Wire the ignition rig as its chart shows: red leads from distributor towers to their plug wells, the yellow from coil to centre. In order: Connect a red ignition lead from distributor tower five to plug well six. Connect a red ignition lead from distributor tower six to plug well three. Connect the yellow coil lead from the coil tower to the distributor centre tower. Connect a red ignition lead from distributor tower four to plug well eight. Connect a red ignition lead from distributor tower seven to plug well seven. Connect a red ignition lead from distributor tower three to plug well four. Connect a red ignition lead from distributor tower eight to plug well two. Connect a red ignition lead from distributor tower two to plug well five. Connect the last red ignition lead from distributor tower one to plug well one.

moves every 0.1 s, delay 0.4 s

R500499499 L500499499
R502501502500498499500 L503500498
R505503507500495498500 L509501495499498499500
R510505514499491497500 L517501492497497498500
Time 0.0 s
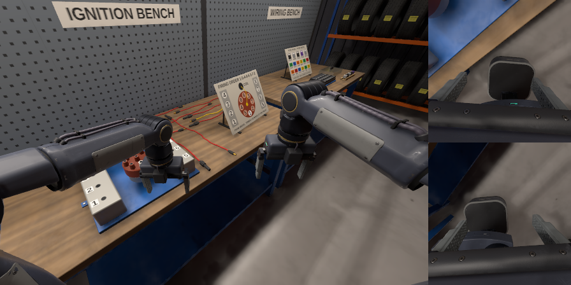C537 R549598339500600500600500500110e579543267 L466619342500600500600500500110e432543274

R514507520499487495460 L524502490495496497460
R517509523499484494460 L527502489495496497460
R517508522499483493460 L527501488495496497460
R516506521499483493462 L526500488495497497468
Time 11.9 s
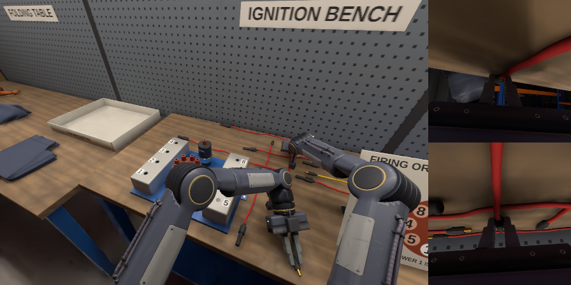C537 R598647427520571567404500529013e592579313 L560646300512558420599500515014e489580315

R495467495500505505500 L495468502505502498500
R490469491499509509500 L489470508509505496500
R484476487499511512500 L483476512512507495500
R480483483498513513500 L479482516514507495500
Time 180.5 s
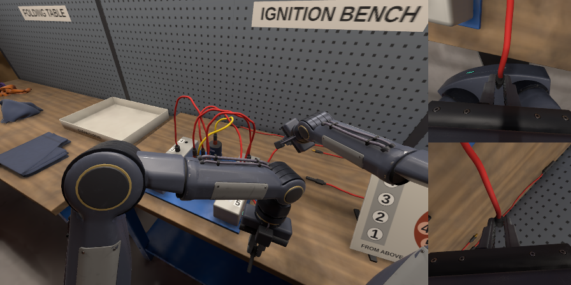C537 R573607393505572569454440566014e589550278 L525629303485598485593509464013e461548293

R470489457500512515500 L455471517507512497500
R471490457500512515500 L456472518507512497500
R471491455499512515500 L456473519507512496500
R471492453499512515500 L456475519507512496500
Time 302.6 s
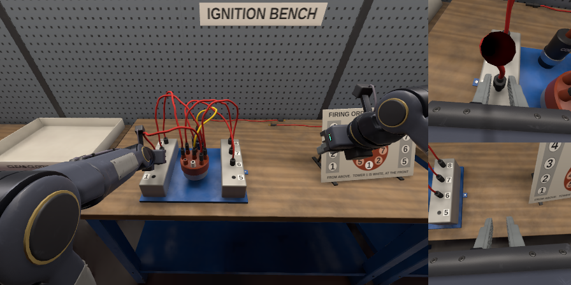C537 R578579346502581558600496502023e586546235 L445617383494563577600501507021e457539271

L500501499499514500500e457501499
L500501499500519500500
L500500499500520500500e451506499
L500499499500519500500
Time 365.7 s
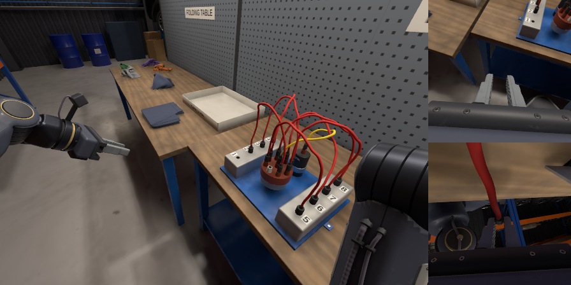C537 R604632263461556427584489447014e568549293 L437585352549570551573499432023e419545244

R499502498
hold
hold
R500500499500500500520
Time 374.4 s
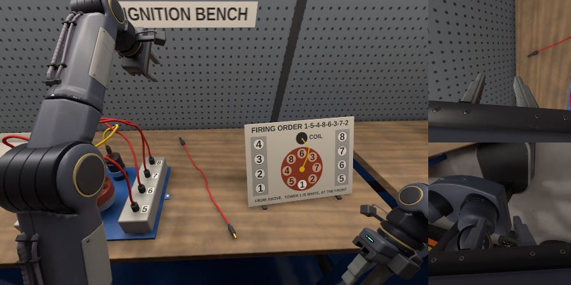C537 R583629284455583466589543488046e594550233 L455543401514565574489576435049e449548292

R460496516503493490500 L507540520495504518500
R460497519500494490500 L508545519495505518500
R462499520498494491500 L510547518495506518500
R463501520497494491500 L512548517495506518500
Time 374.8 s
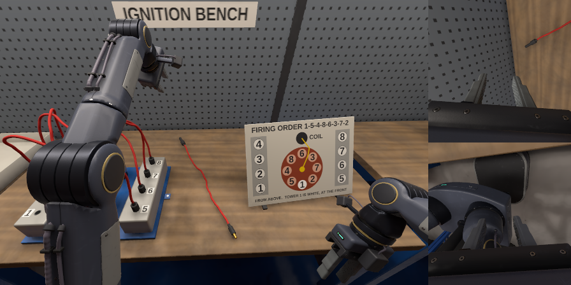C537 R569627288467590473594534499046e596553230 L457557410500570572475570433044e455551298

R467502518495494491500 L512547516495507517500
R468502517494494491500 L513549515495508516500
R469501518492494492500 L511549516495508516500
R468500520491494492500 L508548517495509516500
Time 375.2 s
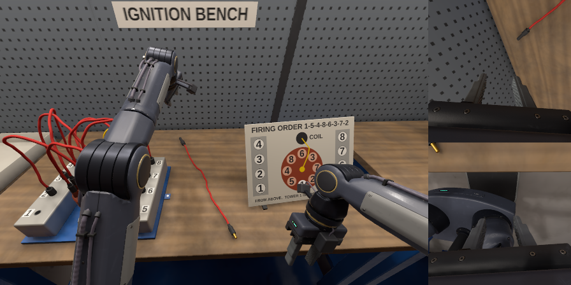C537 R551626297485594470598518510046e586544248 L462578419485573566451553431044e465558307

R467499523490494492500e445501546 L501546520495510515500
R465497526488494493500 L494545523495511515500
R466497529487494493500 L487543524496511514500
R468500530485494494500 L484543524496512513500
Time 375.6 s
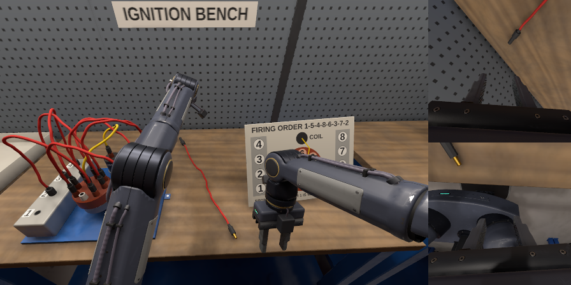C537 R539627304499592462598508516046e572540262 L466596426476574563435536433044e470565312

R474508524485494495500 L484541519496511511500
R482516517486495497500 L487538514497510510500
R491518508491497498500 L493528507499507506500e502514506
R497515503495499499500 L498519502500504503500e504507502
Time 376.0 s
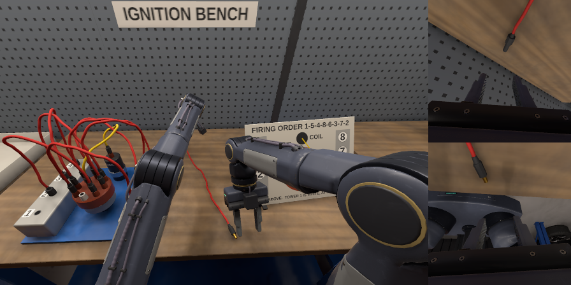C537 R525626314513584448597500524046e549543282 L465615435469572562420515442044e472577321

R500508500 L500508498
L501503498
hold
L500499499
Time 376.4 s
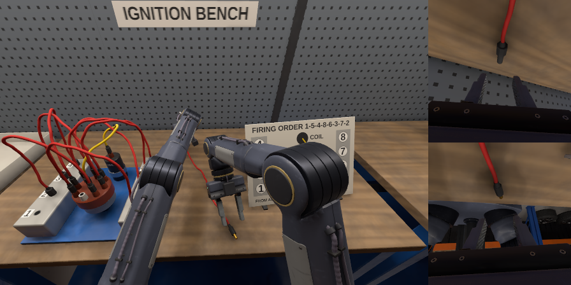C537 R517631322522572434595500531046e535554298 L459631441468571563411501454044e471586326

hold
hold
R501500498 L501499499
R502499498 L502499499
L502499499
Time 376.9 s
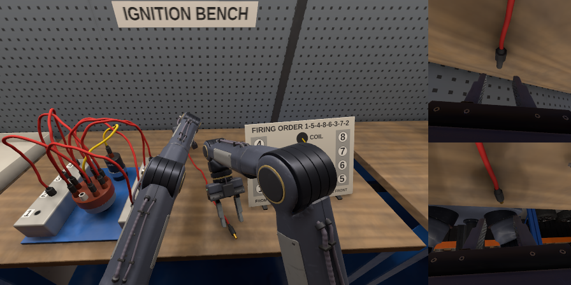C537 R517634323522571433595500531046e534555300 L459634442468571563411500455044e471586326

hold
R500500499
hold
R500502499500501500494 L500501499500500500494
R500507499500504500500 L500506498
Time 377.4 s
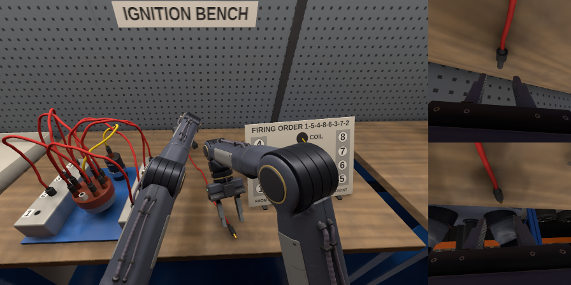C537 R517633322522571433595500531046e535555299 L460634442468571563411500455044e471587326

R501513499500506500500 L500512498
R501518499500508500500 L500517498500499500500
R500520500500508500500 L500520499
R500520500 L500520499
R500516499 L500517499
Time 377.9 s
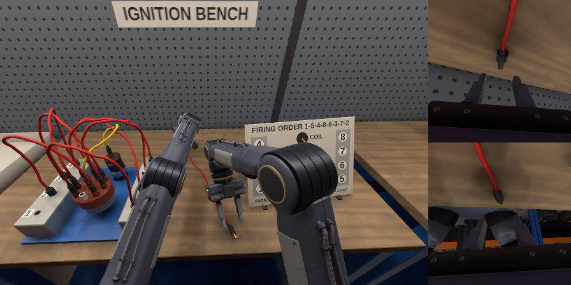C537 R517635322521571432596500529046e535555300 L460635442468571563411500455044e471587327

R500510498501500500500 L501510498
R500506499 L500505498
hold
hold
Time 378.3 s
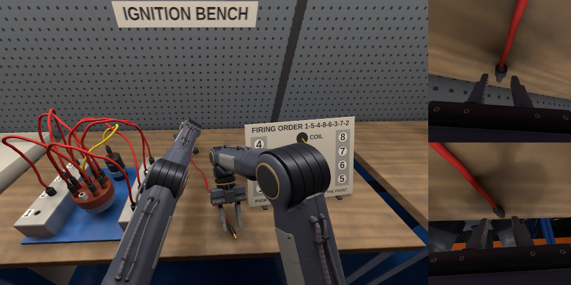C537 R517643323514570430598500520040e534558303 L460643442468571563411500454038e473590327

R500499499500500500460 L501499499500500500462
hold
hold
hold
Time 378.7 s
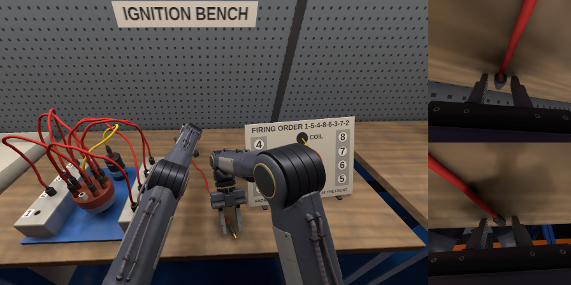C537 R517646322514571431598500520040e534559304 L460646442468571563411500454038e473590328

hold
hold
hold
hold
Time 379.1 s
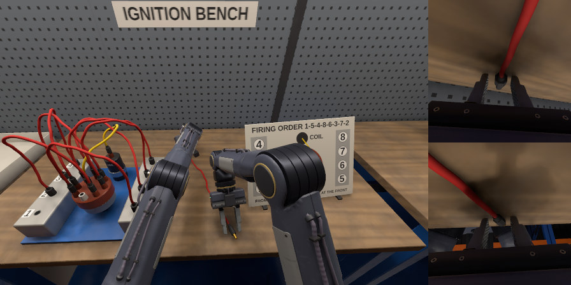C537 R517646322514571431598500520021e534559304 L460646442468571563411500454027e473591328

hold
R500492499 L500492499
R500484499 L500483498
R499473499502500501500 L501469495502501499500
